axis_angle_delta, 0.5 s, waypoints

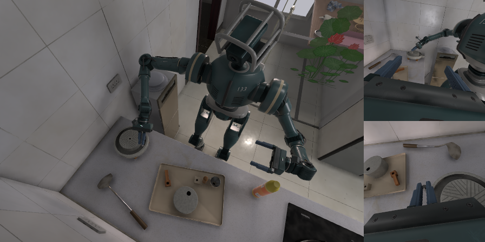R 504 -345 164, 72 25 -64, 32 -95 -1, 11. L 342 240 353, 6 -100 -7, -99 -5 -11, 110. Base. Camera 758 80 1101, -46 -26 -85, -48 88 0

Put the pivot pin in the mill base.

right position: -0.3 -10.2 -0.2; rotation: -0.03 0.00 -1.00 13.9; gripper: 0.0
left position: 0.0 0.0 0.0
base: 0.0 0.0 0.0
